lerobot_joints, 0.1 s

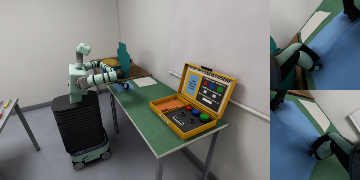R joints 108 39 -99 107 -152 80 -100, 540 -16 812, 0 0 -100, 100 3 0, 10, tips 13 28 103, 18 51 103, 3 52 105. L joints 79 61 -71 119 69 -91 110, 536 152 813, 0 0 -100, -100 -2 0, 17, tips 12 -18 105, 17 -44 105, 4 -53 105. Torso joints 152. Base. Camera 67 -1426 1556, 34 82 -46, 91 -41 -4
{"right_j1.pos": 107.7, "right_j2.pos": 39.4, "right_j3.pos": -99.1, "right_j4.pos": 106.6, "right_j5.pos": -151.6, "right_j6.pos": 80.5, "right_j7.pos": -100.0, "right_grip.pos": 12, "right_thumb_x.pos": 12.8, "right_thumb_y.pos": 28.5, "right_thumb_z.pos": 103.0, "right_index_x.pos": 17.9, "right_index_y.pos": 50.6, "right_index_z.pos": 103.4, "right_middle_x.pos": 3.2, "right_middle_y.pos": 51.6, "right_middle_z.pos": 104.7, "left_j1.pos": 78.6, "left_j2.pos": 61.4, "left_j3.pos": -70.8, "left_j4.pos": 119.3, "left_j5.pos": 69.3, "left_j6.pos": -91.4, "left_j7.pos": 110.3, "left_grip.pos": 22, "left_thumb_x.pos": 12.2, "left_thumb_y.pos": -18.3, "left_thumb_z.pos": 104.8, "left_index_x.pos": 17.3, "left_index_y.pos": -43.8, "left_index_z.pos": 105.4, "left_middle_x.pos": 3.5, "left_middle_y.pos": -53.0, "left_middle_z.pos": 104.9, "t1.pos": 152.5, "forward.pos": 0.0, "left.pos": 0.0, "turn_left.pos": 0.0}

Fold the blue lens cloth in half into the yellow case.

{"right_j1.pos": 107.5, "right_j2.pos": 39.3, "right_j3.pos": -99.2, "right_j4.pos": 106.5, "right_j5.pos": -151.7, "right_j6.pos": 80.4, "right_j7.pos": -100.0, "right_grip.pos": 0, "right_thumb_x.pos": 13.9, "right_thumb_y.pos": 32.3, "right_thumb_z.pos": 102.1, "right_index_x.pos": 16.9, "right_index_y.pos": 47.9, "right_index_z.pos": 103.5, "right_middle_x.pos": 3.2, "right_middle_y.pos": 48.6, "right_middle_z.pos": 103.7, "left_j1.pos": 78.3, "left_j2.pos": 61.2, "left_j3.pos": -71.0, "left_j4.pos": 119.2, "left_j5.pos": 68.5, "left_j6.pos": -91.2, "left_j7.pos": 110.3, "left_grip.pos": 17, "left_thumb_x.pos": 12.2, "left_thumb_y.pos": -18.3, "left_thumb_z.pos": 105.0, "left_index_x.pos": 17.3, "left_index_y.pos": -38.8, "left_index_z.pos": 104.5, "left_middle_x.pos": 3.5, "left_middle_y.pos": -49.0, "left_middle_z.pos": 104.9, "t1.pos": 152.0, "forward.pos": -0.1, "left.pos": 0.0, "turn_left.pos": 0.0}
